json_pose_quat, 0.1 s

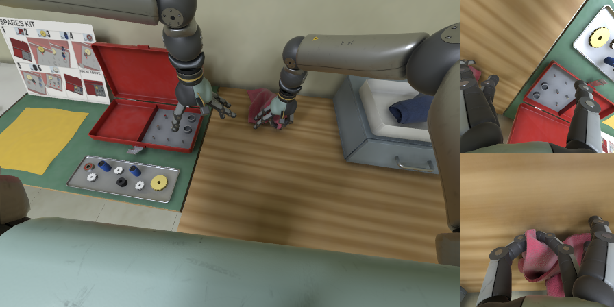R 630 -129 19, 1 -1 -100, 6 100 -1, 1, tips 0 -15 146, 23 86 141, 0 3 147, -23 89 140. L 485 143 171, -1 1 -100, -45 89 1, 126, tips 0 75 145, 23 -102 129, 0 -74 146, -23 -102 130. Base. Camera 122 8 585, 53 6 -85, 11 -99 0
{"right": {"position": [0.630, -0.129, 0.019], "rotation": [0.004, 0.029, 1.000, -0.004], "gripper": 0.001, "thumb": [0.000, -0.015, 0.146], "index": [0.023, 0.086, 0.141], "middle": [0.000, 0.003, 0.147], "ring": [-0.023, 0.089, 0.140]}, "left": {"position": [0.485, 0.143, 0.171], "rotation": [0.002, 0.232, -0.973, -0.004], "gripper": 0.126, "thumb": [0.000, 0.075, 0.145], "index": [0.023, -0.102, 0.129], "middle": [0.000, -0.074, 0.146], "ring": [-0.023, -0.102, 0.130]}, "base": [0.000, 0.000, 0.000]}

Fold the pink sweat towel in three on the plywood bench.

{"right": {"position": [0.628, -0.127, 0.012], "rotation": [0.003, 0.027, 1.000, 0.002], "gripper": 0.000, "thumb": [0.000, 0.021, 0.124], "index": [0.023, 0.079, 0.145], "middle": [0.000, -0.042, 0.108], "ring": [-0.023, 0.085, 0.142]}, "left": {"position": [0.486, 0.143, 0.170], "rotation": [0.002, 0.232, -0.973, -0.005], "index": [0.023, -0.103, 0.129], "ring": [-0.023, -0.102, 0.129]}}
